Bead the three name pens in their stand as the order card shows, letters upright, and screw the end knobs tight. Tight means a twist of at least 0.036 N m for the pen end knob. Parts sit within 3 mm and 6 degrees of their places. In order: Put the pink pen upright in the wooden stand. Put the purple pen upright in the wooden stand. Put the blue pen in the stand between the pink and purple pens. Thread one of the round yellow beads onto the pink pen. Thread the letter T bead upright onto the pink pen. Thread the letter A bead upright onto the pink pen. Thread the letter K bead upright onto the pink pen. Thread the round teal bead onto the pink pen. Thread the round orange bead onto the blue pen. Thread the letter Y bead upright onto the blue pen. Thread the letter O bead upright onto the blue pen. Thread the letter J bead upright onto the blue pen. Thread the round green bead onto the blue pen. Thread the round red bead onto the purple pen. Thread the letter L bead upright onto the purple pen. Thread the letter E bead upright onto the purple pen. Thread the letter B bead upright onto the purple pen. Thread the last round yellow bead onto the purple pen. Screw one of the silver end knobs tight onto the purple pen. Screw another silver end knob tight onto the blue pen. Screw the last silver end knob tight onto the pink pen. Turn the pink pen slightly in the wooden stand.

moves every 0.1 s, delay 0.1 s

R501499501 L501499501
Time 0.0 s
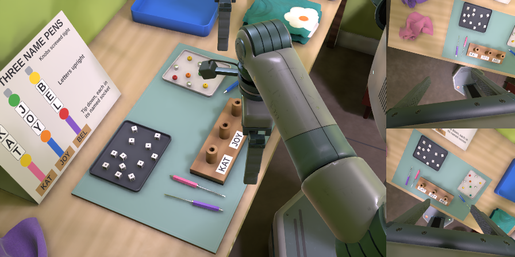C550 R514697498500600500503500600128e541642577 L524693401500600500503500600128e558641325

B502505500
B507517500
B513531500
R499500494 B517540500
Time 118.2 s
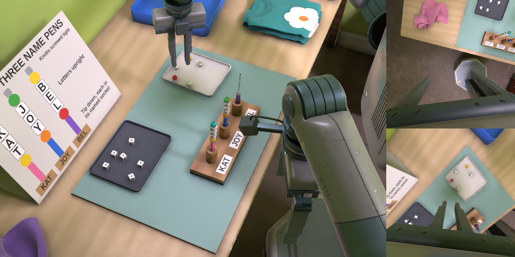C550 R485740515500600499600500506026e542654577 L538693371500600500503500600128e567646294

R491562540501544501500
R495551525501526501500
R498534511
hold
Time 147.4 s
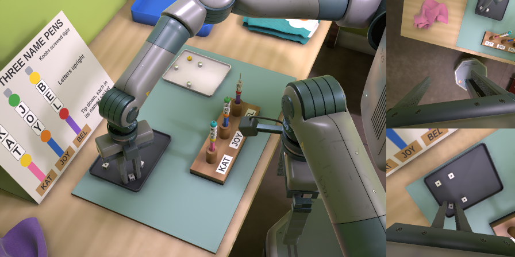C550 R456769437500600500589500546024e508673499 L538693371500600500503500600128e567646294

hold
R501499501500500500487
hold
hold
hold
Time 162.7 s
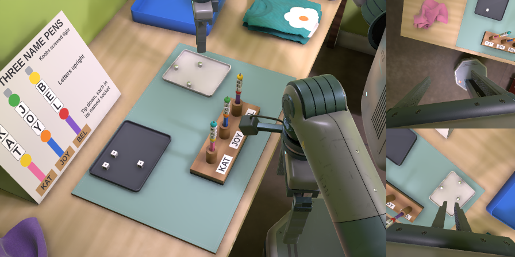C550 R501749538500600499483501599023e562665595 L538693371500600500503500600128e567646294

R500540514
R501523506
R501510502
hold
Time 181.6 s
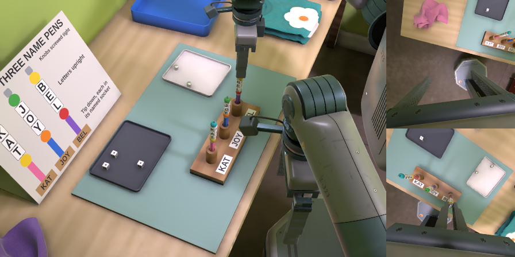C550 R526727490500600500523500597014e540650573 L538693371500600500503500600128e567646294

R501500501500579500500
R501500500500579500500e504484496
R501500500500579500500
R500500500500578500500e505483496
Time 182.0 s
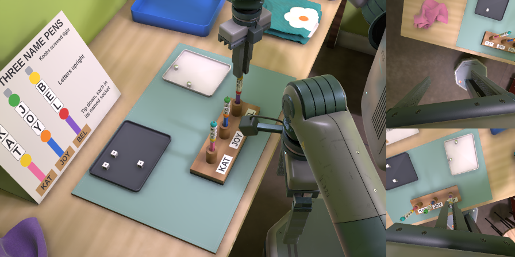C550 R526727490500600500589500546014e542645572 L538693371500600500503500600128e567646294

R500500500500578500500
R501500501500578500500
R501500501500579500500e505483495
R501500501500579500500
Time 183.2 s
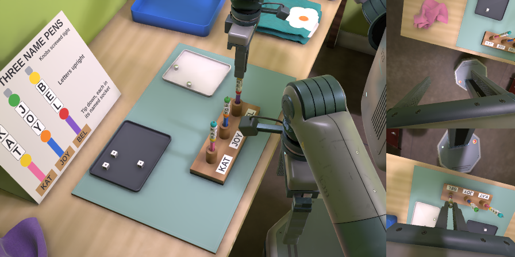C550 R526727490500600500448500415014e548627566 L538693371500600500503500600128e567646294

R501500501500577500500e507477485
R501499501501555500500
R501499501501531500500
hold
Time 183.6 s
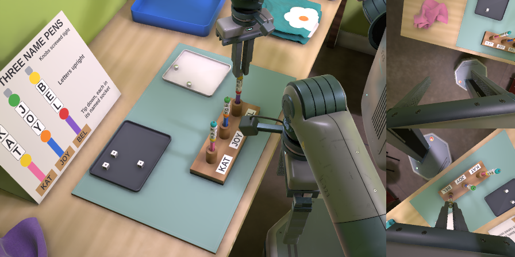C550 R526727490500600500403500474014e550621562 L538693371500600500503500600128e567646294

R501499501500504500500
hold
hold
R501499500500475500510
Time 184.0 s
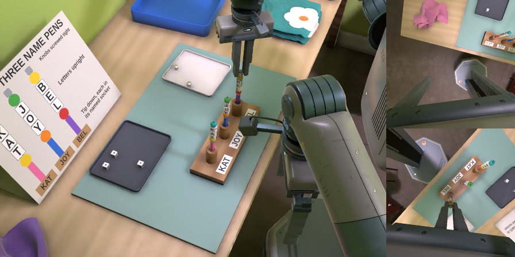C550 R526727490500600500402500480014e550621562 L538693371500600500503500600128e567646294

R501499500500450500500
R501499500500429500500e491523513
R501500500500421500500
R501500500499419500500e492524512
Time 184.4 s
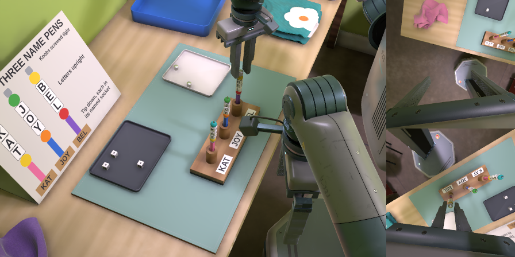C550 R526727490500600500424500435024e548626565 L538693371500600500503500600128e567646294

R501500500499418500500
R501499501499419500500e493523511
R501499501500420501500
R501499501500421501500e493520508
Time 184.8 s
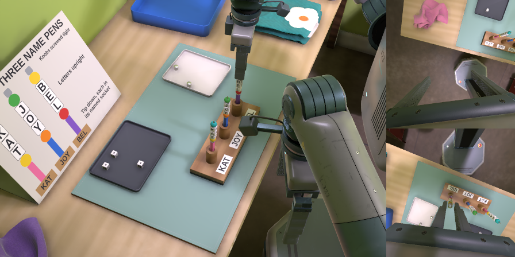C550 R526727490501600500502500400024e546633569 L538693371500600500503500600128e567646294

R501500500500421500500
R501500500500421500500e493519506
R501500500499422500500
R501500501499422500500e495517505
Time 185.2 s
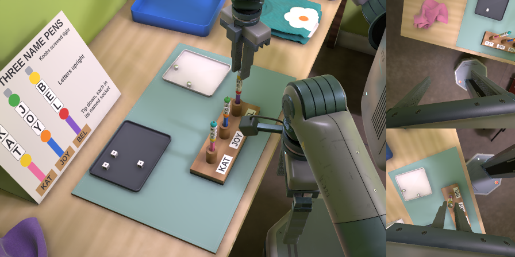C550 R526727490500600500577500437024e544640571 L538693371500600500503500600128e567646294

R501499501500422500500
R501499501500421500500
R501499500500421500500e494517503
R501500500500421500500
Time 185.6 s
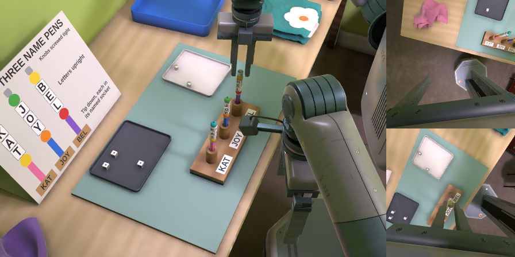C550 R526727490500600500599500517024e542645573 L538693371500600500503500600128e567646294

R501500500500422500500e495515502
R501500500500422500500
R501499501500422500500e495515502
R501499501500421500500
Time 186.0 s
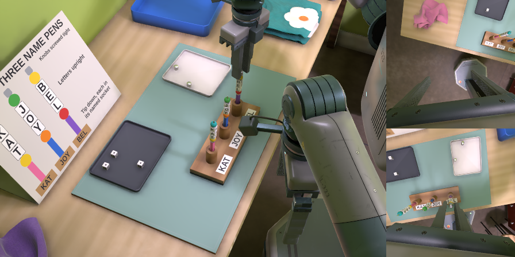C550 R526727490500600500552500585024e540650573 L538693371500600500503500600128e567646294

R501499501500421500500e495514501
R501500500500421500500
R501500500500422500500e495514501
R501500500500427500500
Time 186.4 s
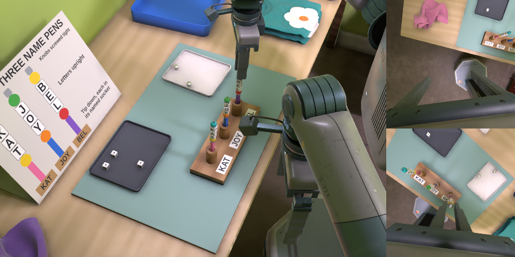C550 R526727490500600500469500595024e539655574 L538693371500600500503500600128e567646294

R501499501500448500500
R501499501500470500500
hold
hold
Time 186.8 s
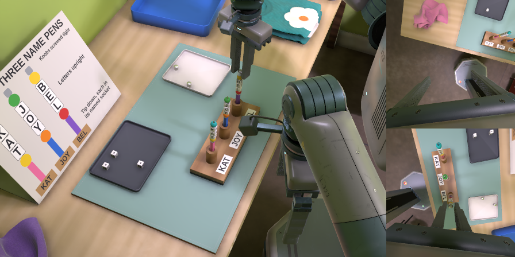C550 R526727490500600500424500565024e538657574 L538693371500600500503500600128e567646294

hold
hold
R501500500500524500487e501495499
R502500500500548500500
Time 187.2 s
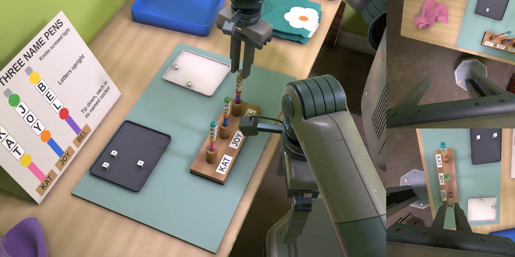C550 R526727490500600500423500564022e538657574 L538693371500600500503500600128e567646294

R502500500500568500500e504486499
R501500500500575500500
R501500501500578500500e505485499
R501500501500578500500
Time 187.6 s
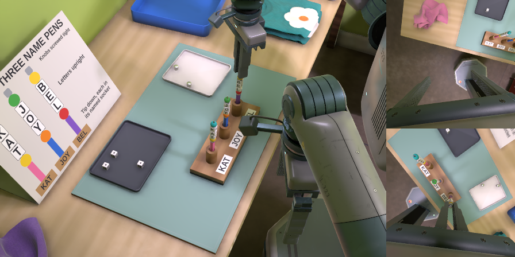C550 R526727490500600500481500598014e540653574 L538693371500600500503500600128e567646294

R501500501500579500500e505485498
R501500500500578500500
R501500500500579500500
R501500500500578500500e504485496
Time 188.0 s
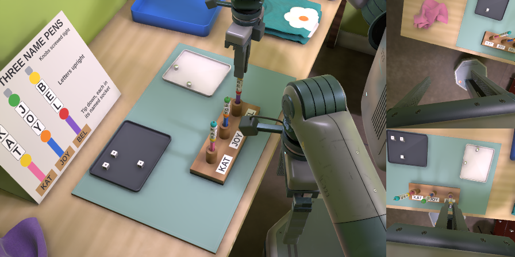C550 R526727490500600500562500579014e541648573 L538693371500600500503500600128e567646294

R501500501500579500500
R501500501500578500500
R501499501500579500500e505484496
R501499500500578500500
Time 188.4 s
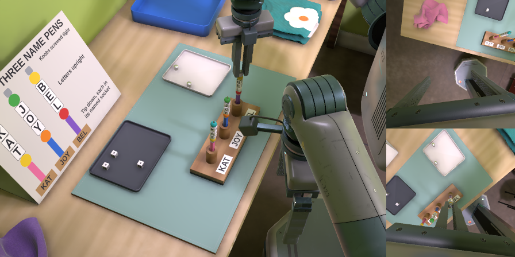C550 R526727490500600500600500505013e543644572 L538693371500600500503500600128e567646294

R501499500500579500500e505481493
R501499500500578500500
R501499501500579500500e506481493
R501499501500578500500
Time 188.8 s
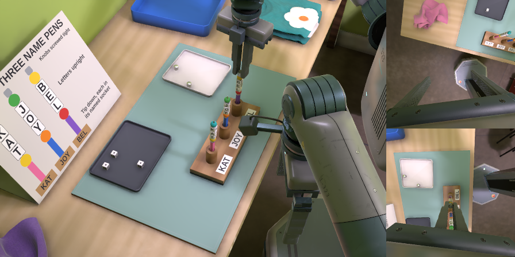C550 R526727490500600500576499435013e544639571 L538693371500600500503500600128e567646294

R501499501501579500500
R501499500501579500500e505480490
R501500500501579500500
R501499500500580500500e507477488
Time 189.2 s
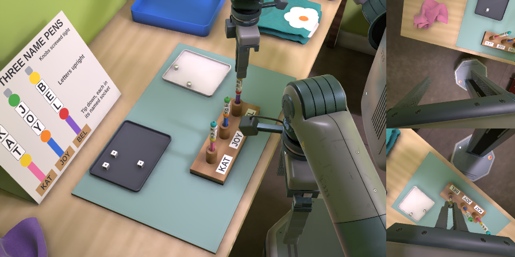C550 R526727490501600500490500400013e546632568 L538693371500600500503500600128e567646294

R501499501500581500500
R501500501500582500500
R501500501501578500500e507477486
R501499501501557500500
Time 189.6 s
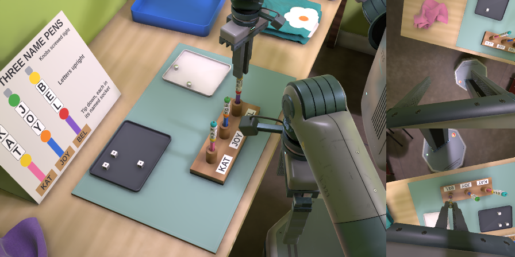C550 R526727490500600499417500444013e549625565 L538693371500600500503500600128e567646294

R501499501501533500500
hold
hold
hold
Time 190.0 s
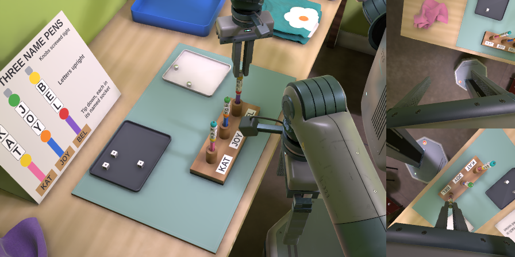C550 R526727490500600500402500480013e550622563 L538693371500600500503500600128e567646294

hold
R501499500500475500510
R501499500500450500500e493516509
R501499500499429500500
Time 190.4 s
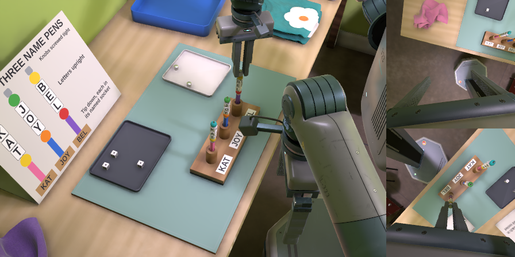C550 R526727490500600500405500470023e549623564 L538693371500600500503500600128e567646294

R501500501499421500500e492523514
R501500501499420500500
R501500501500420501500
R501499500500421501500e492522509
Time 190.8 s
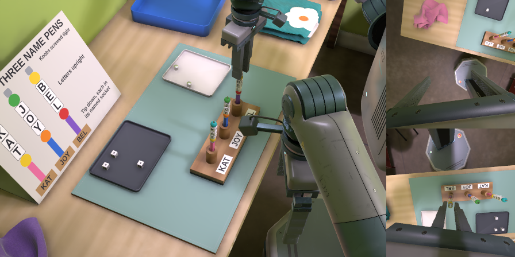C550 R526727490501600500459500409023e547631568 L538693371500600500503500600128e567646294

R501499500500421500500
R501499500500422500500e493519507
R501500501500422500500
R501500501499422500500e495518507
